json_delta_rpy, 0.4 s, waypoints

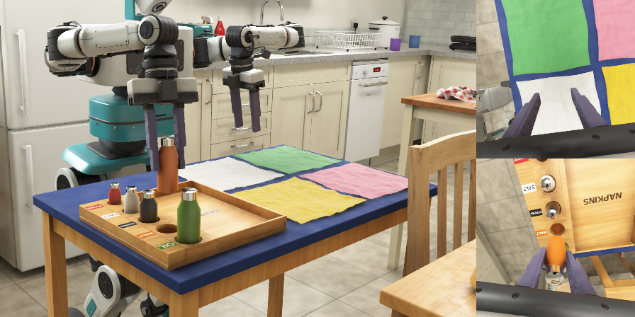R 683 -354 169, 24 -9 -97, 33 95 0, 40. L 383 153 134, 1 17 -98, 100 -2 0, 64. Base. Camera 1566 -1006 480, -70 67 -26, 68 73 3

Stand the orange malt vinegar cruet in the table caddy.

{"right": {"position": {"x": 1.4, "y": -0.8, "z": -53.1}, "rotation": {"roll": 0.0, "pitch": 0.0, "yaw": 1.0}, "grip": 0.27}, "left": {"position": {"x": -0.2, "y": 0.0, "z": 0.1}}, "base": {"forward": -0.1, "left": 0.0, "turn_left": 0.0}}
